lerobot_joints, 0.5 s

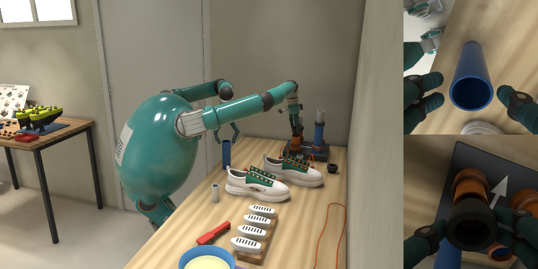R joints 122 36 -85 46 95 -86 -31, 697 -120 159, 18 -7 -98, 39 92 1, 41, tips 0 -30 145, 12 29 147, -12 29 146. L joints 122 26 -68 114 -79 87 92, 287 -102 154, -5 -10 -99, 92 -38 -1, 53, tips 0 35 145, 12 -35 146, -12 -35 147. Torso joints 403. Base. Camera -364 -1478 710, 34 88 -32, 93 -36 -3
{"right_j1.pos": 122.2, "right_j2.pos": 36.1, "right_j3.pos": -85.3, "right_j4.pos": 46.1, "right_j5.pos": 94.6, "right_j6.pos": -86.0, "right_j7.pos": -31.0, "right_grip.pos": 33, "right_thumb_x.pos": 0.0, "right_thumb_y.pos": -29.6, "right_thumb_z.pos": 145.4, "right_index_x.pos": 11.5, "right_index_y.pos": 29.1, "right_index_z.pos": 146.7, "right_middle_x.pos": -11.5, "right_middle_y.pos": 28.8, "right_middle_z.pos": 146.5, "left_j1.pos": 121.9, "left_j2.pos": 26.0, "left_j3.pos": -67.9, "left_j4.pos": 113.6, "left_j5.pos": -78.6, "left_j6.pos": 87.0, "left_j7.pos": 92.4, "left_grip.pos": 42, "left_thumb_x.pos": 0.0, "left_thumb_y.pos": 35.0, "left_thumb_z.pos": 145.3, "left_index_x.pos": 11.5, "left_index_y.pos": -34.9, "left_index_z.pos": 146.4, "left_middle_x.pos": -11.5, "left_middle_y.pos": -34.5, "left_middle_z.pos": 146.5, "t1.pos": 402.8, "forward.pos": 0.0, "left.pos": 0.0, "turn_left.pos": 0.0}

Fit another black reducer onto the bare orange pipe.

{"right_j1.pos": 120.8, "right_j2.pos": 36.3, "right_j3.pos": -87.6, "right_j4.pos": 47.9, "right_j5.pos": 95.4, "right_j6.pos": -83.1, "right_j7.pos": -29.8, "right_grip.pos": 21, "right_thumb_x.pos": 0.0, "right_thumb_y.pos": -17.2, "right_thumb_z.pos": 142.6, "right_index_x.pos": 11.5, "right_index_y.pos": 17.3, "right_index_z.pos": 143.8, "right_middle_x.pos": -11.5, "right_middle_y.pos": 19.0, "right_middle_z.pos": 144.5, "left_j1.pos": 117.7, "left_j2.pos": 24.7, "left_j3.pos": -72.6, "left_j4.pos": 115.2, "left_j5.pos": -84.9, "left_j6.pos": 83.7, "left_j7.pos": 93.4, "left_grip.pos": 41, "left_thumb_x.pos": 0.0, "left_thumb_y.pos": 35.7, "left_thumb_z.pos": 145.3, "left_index_x.pos": 11.5, "left_index_y.pos": -33.9, "left_index_z.pos": 146.4, "left_middle_x.pos": -11.5, "left_middle_y.pos": -33.5, "left_middle_z.pos": 146.5, "t1.pos": 402.7, "forward.pos": 0.0, "left.pos": 0.0, "turn_left.pos": 0.0}
